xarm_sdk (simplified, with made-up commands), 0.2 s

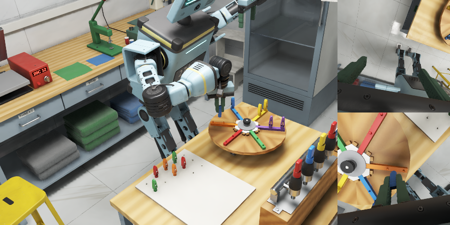R 385 -180 170, -1 0 -100, -72 -70 1, 12. L 276 256 400, 0 0 -100, 0 -100 0, 110. Base. Camera 1044 -1263 1023, -55 62 -56, 78 61 -8
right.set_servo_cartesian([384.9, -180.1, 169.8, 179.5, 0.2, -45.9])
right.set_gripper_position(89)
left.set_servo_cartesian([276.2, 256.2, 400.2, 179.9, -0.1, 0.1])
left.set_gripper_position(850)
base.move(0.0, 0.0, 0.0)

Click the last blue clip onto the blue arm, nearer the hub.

right.set_servo_cartesian([399.1, -122.8, 174.8, 179.5, 0.2, -38.9])
right.set_gripper_position(0)
left.set_servo_cartesian([276.5, 256.6, 399.5, 179.9, 0.0, 0.1])
base.move(0.0, -0.1, 0.0)
